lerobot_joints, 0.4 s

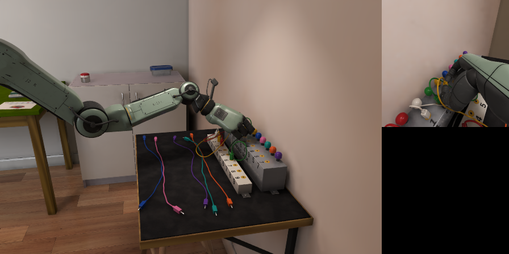R joints -10 38 66 -36 -60 103, 898 42 104, 68 22 -70, 31 -95 1, 0, tips 22 43 128, 24 68 131, 8 54 76, -14 52 67. Torso joints 538. Base. Camera 443 -872 529, 24 90 -38, 97 -25 0
{"j1.pos": -9.7, "j2.pos": 37.8, "j3.pos": 66.5, "j4.pos": -36.4, "j5.pos": -60.1, "j6.pos": 102.8, "grip.pos": 0, "thumb_x.pos": 21.7, "thumb_y.pos": 42.6, "thumb_z.pos": 128.1, "index_x.pos": 24.5, "index_y.pos": 67.9, "index_z.pos": 131.4, "middle_x.pos": 8.0, "middle_y.pos": 54.2, "middle_z.pos": 76.2, "ring_x.pos": -13.7, "ring_y.pos": 52.0, "ring_z.pos": 67.1, "t1.pos": 537.7, "forward.pos": 0.0, "left.pos": 0.0, "turn_left.pos": 0.0}

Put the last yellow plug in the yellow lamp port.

{"j1.pos": -9.8, "j2.pos": 37.7, "j3.pos": 65.3, "j4.pos": -37.4, "j5.pos": -59.1, "j6.pos": 103.7, "grip.pos": 0, "thumb_x.pos": 25.5, "thumb_y.pos": 63.7, "thumb_z.pos": 116.1, "index_x.pos": 29.3, "index_y.pos": 46.0, "index_z.pos": 116.5, "middle_x.pos": 8.1, "middle_y.pos": 53.4, "middle_z.pos": 76.7, "ring_x.pos": -13.7, "ring_y.pos": 52.1, "ring_z.pos": 67.0, "t1.pos": 537.6, "forward.pos": 0.0, "left.pos": 0.0, "turn_left.pos": 0.0}
